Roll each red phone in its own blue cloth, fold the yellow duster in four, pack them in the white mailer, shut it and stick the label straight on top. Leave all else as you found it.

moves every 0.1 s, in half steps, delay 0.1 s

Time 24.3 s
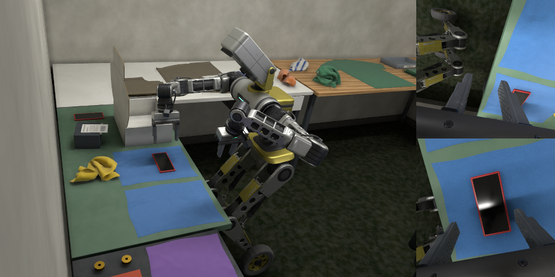C530 R480699576509597476407500463084e486671657 L540685533491597524407500463040e612655506

R489454560496512499500
R479468571494516498495
R473482582494520498500
R471492587494522498494
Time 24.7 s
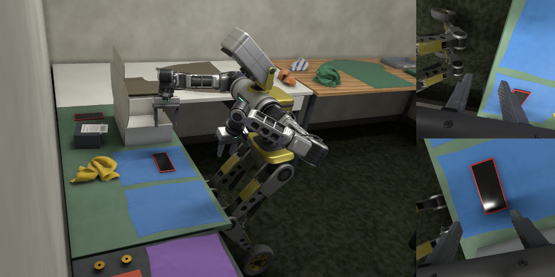C530 R477690590507596471404499472074e482668668 L540685533490597524407500463040e612655506

R470496591494522498500
R470496591494522500494
R470494591492522499500
R470494591492522497494
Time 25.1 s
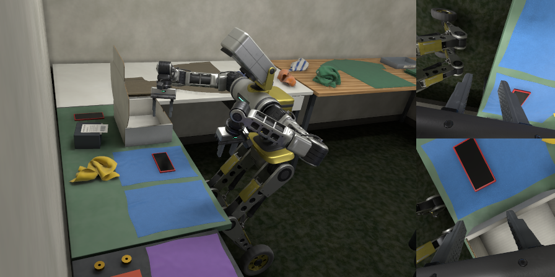C530 R470689610502594465401498489062e482671689 L540685533491597524407500463040e612655506

R468494590494522498500
R468494589494520498495
R470494589492518499500
R470496591492516499496
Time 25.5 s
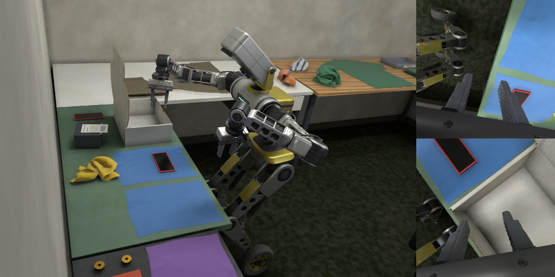C530 R464687630497592460400499505051e487673708 L540685533491597524407500463040e612655506

R472498592489512500500
R472500592487508500496
R472502590487504502500
R472502590487500502497
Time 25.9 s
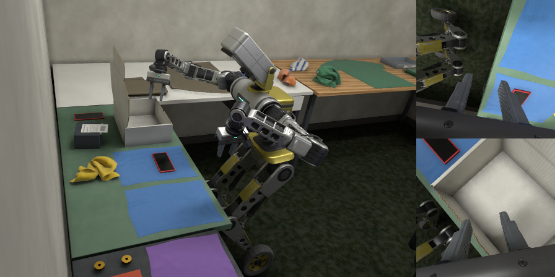C530 R458687650494588452401500514043e497673726 L540685533490597524407500463040e612655506

R472502590485500501500
R472500590484500503496
R474502591484500503500
R474502591485500501497
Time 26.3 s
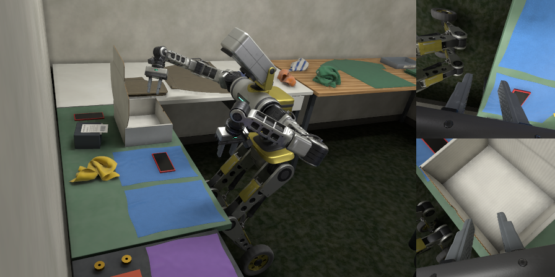C530 R452687670492581442401500513036e509672739 L540685533490597524407500463040e612655506

R472502590485500501500
R473504588484500503500
R477514583484500503500
R481526576482500502497
